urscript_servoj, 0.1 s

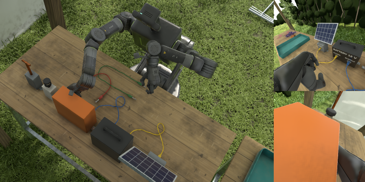R joints 128 4 -115 42 -88 98 -50, 719 -145 46, 24 15 -96, -4 -99 -16, 1, tips 15 36 105, 18 58 108, 6 45 62, -10 43 56, -22 42 51. L joints 156 38 -96 100 89 -109 120, 527 199 249, 32 -18 -93, -50 -87 0, 15, tips 17 -26 106, 17 -68 108, 7 -43 74, -10 -40 66, -22 -39 60. Torso joints 107. Base. Camera 1232 537 1527, -45 -24 -86, -56 83 6
servoj([2.2311, 0.0623, -2.0111, 0.7368, -1.5372, 1.7095, -0.8778]) # right
rq_move(252) # right
set_thumb([0.015, 0.036, 0.105]) # right
set_index([0.018, 0.058, 0.108]) # right
set_middle([0.006, 0.045, 0.062]) # right
set_ring([-0.010, 0.043, 0.056]) # right
set_little([-0.022, 0.042, 0.051]) # right
servoj([2.7206, 0.6583, -1.6791, 1.7455, 1.5490, -1.9012, 2.0939]) # left
rq_move(216) # left
set_thumb([0.017, -0.026, 0.106]) # left
set_index([0.017, -0.068, 0.108]) # left
set_middle([0.007, -0.043, 0.074]) # left
set_ring([-0.010, -0.040, 0.066]) # left
set_little([-0.022, -0.039, 0.060]) # left
set_torso([0.107])
set_base([0.000, 0.000, 0.0000])

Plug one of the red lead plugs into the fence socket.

servoj([2.2379, 0.0747, -2.0092, 0.7594, -1.5388, 1.7047, -0.8719]) # right
rq_move(254) # right
set_thumb([0.022, 0.058, 0.091]) # right
set_index([0.024, 0.035, 0.090]) # right
set_little([-0.022, 0.042, 0.050]) # right
set_thumb([0.016, -0.025, 0.107]) # left
set_middle([0.007, -0.044, 0.073]) # left
set_base([0.000, 0.000, 0.0007])
